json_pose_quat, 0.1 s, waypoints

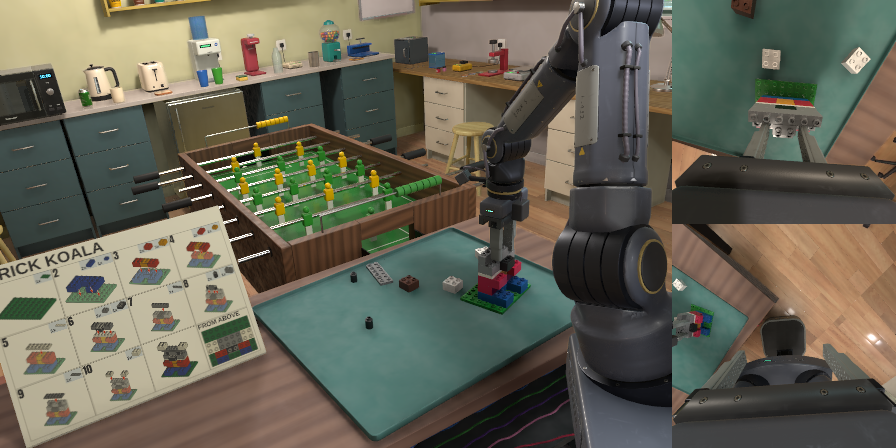R 376 -34 380, 0 0 -100, 0 -100 0, 110. L 374 336 114, 0 0 -100, 89 -45 0, 40. Base. Camera -637 341 642, 86 29 -41, 28 -96 -10
{"right": {"position": [0.376, -0.034, 0.380], "rotation": [0.001, 1.000, 0.000, 0.000], "gripper": 0.110}, "left": {"position": [0.374, 0.336, 0.114], "rotation": [0.001, -0.852, -0.524, 0.001], "gripper": 0.040}, "base": [0.000, 0.000, 0.000]}

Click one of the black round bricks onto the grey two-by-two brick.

{"right": {"rotation": [0.000, 1.000, 0.000, 0.000]}, "left": {"position": [0.374, 0.336, 0.128], "rotation": [0.001, -0.852, -0.524, 0.002]}}
